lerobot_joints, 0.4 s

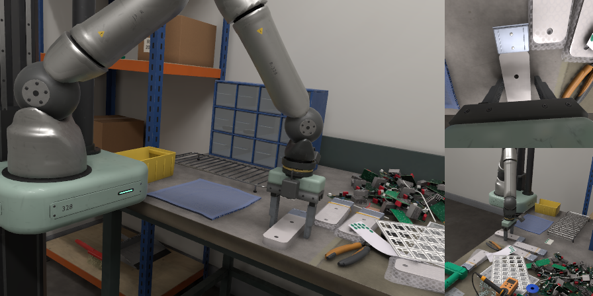R joints -38 42 -2 105 2 33 -59, 450 306 12, 0 0 -100, 100 8 0, 66. Torso joints 459. Camera 721 -389 322, -55 81 -20, 82 57 9
{"j1.pos": -38.1, "j2.pos": 42.0, "j3.pos": -1.6, "j4.pos": 104.8, "j5.pos": 1.6, "j6.pos": 33.1, "j7.pos": -59.2, "grip.pos": 60, "t1.pos": 458.8}

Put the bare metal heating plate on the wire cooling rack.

{"j1.pos": -38.1, "j2.pos": 42.0, "j3.pos": -1.6, "j4.pos": 104.8, "j5.pos": 1.6, "j6.pos": 33.2, "j7.pos": -59.2, "grip.pos": 38, "t1.pos": 458.8}
